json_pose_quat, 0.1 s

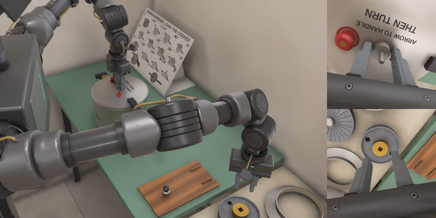R 680 -220 198, 0 0 -100, -91 41 0, 32. L 381 368 185, 0 0 -100, 44 -90 0, 33. Base. Camera 291 -803 988, 18 76 -62, 98 -20 3
{"right": {"position": [0.680, -0.220, 0.198], "rotation": [0.000, 0.541, -0.841, 0.001], "gripper": 0.032}, "left": {"position": [0.381, 0.368, 0.185], "rotation": [0.000, -0.974, -0.226, 0.000], "gripper": 0.033}, "base": [0.000, 0.000, 0.000]}

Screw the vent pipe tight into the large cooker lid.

{"left": {"rotation": [0.000, -0.888, -0.459, 0.000]}}
